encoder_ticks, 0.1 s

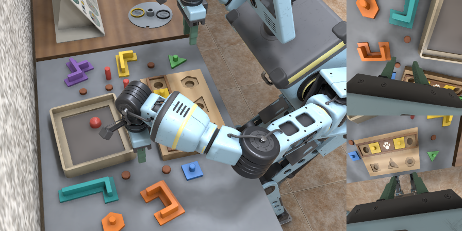R joints 155 25 -74 103 -55 109 -91, 388 -84 261, 0 0 -100, -2 -100 0, 44. L joints 136 25 -85 69 96 -102 43, 627 173 110, -1 -1 -100, -4 -100 1, 44. Torso joints 275. Base. Camera 757 838 1022, -21 -63 -75, -95 32 0
3813,2336,1202,3226,1419,3285,1011,44,3591,2332,1082,2829,3143,887,2535,44,275,0,0,2048

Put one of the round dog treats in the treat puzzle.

3771,2419,1173,3292,1378,3261,975,44,3566,2289,1055,2738,3123,932,2463,44,275,0,0,2048
